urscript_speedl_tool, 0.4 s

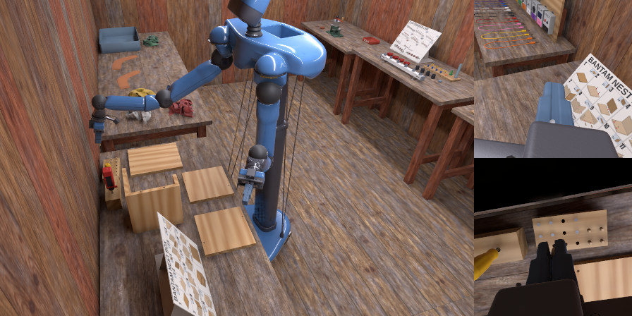R -718 1046 1552, -22 97 -7, -31 0 95, 6. L 44 887 937, -24 27 -93, -97 0 25, 0. Base. Camera 1300, 1 60 80, 100 -2 0

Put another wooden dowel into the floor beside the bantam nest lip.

speedl(in_tool([-0.078, -0.206, -0.046, -0.06, -0.16, -0.02]), a=5) # right
rq_move(255) # right
speedl(in_tool([0.000, 0.000, 0.000, 0.00, 0.00, 0.00]), a=5) # left
rq_move(255) # left
set_base([0.000, 0.000, 0.000])
